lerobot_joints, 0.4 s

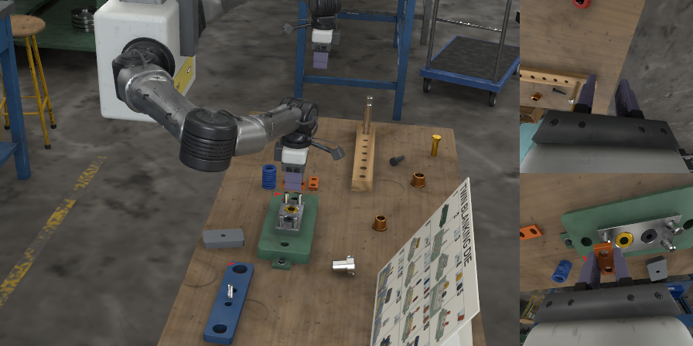R joints 94 57 -105 126 85 -79 -111, 411 -245 102, 0 0 -100, 0 -100 0, 24. L joints 99 62 -92 123 97 -93 62, 423 276 207, 0 0 -100, 0 100 0, 34. Torso joints 320. Base. Camera 547 -1825 1003, -12 87 -49, 99 15 3
{"right_j1.pos": 94.4, "right_j2.pos": 57.2, "right_j3.pos": -105.0, "right_j4.pos": 126.2, "right_j5.pos": 85.4, "right_j6.pos": -79.3, "right_j7.pos": -110.7, "right_grip.pos": 25, "left_j1.pos": 99.2, "left_j2.pos": 61.6, "left_j3.pos": -91.6, "left_j4.pos": 123.3, "left_j5.pos": 97.5, "left_j6.pos": -92.9, "left_j7.pos": 61.8, "left_grip.pos": 36, "t1.pos": 319.6, "forward.pos": 0.0, "left.pos": 0.0, "turn_left.pos": 0.0}

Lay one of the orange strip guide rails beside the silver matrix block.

{"right_j1.pos": 93.9, "right_j2.pos": 57.8, "right_j3.pos": -105.2, "right_j4.pos": 126.2, "right_j5.pos": 84.7, "right_j6.pos": -79.1, "right_j7.pos": -111.1, "right_grip.pos": 1, "left_j1.pos": 99.2, "left_j2.pos": 61.6, "left_j3.pos": -91.6, "left_j4.pos": 123.2, "left_j5.pos": 97.5, "left_j6.pos": -93.0, "left_j7.pos": 61.8, "left_grip.pos": 36, "t1.pos": 319.6, "forward.pos": -0.1, "left.pos": 0.0, "turn_left.pos": 0.0}
